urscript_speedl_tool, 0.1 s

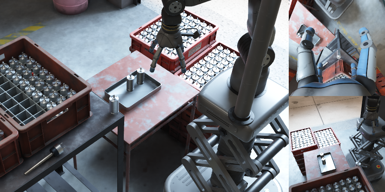R 121 1028 1236, 0 100 0, -70 0 -71, 126, tips 0 -73 123, 72 0 123, 0 72 123, -72 0 123. Camera 2047, 3 70 72, 100 -4 0

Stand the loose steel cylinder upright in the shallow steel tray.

speedl(in_tool([0.001, -0.003, 0.000, 0.00, 0.01, 0.00]), a=5)
rq_move(0)
set_thumb([0.000, 0.010, 0.000])
set_index([-0.010, 0.000, 0.000])
set_middle([0.000, -0.010, 0.000])
set_ring([0.010, 0.000, 0.000])
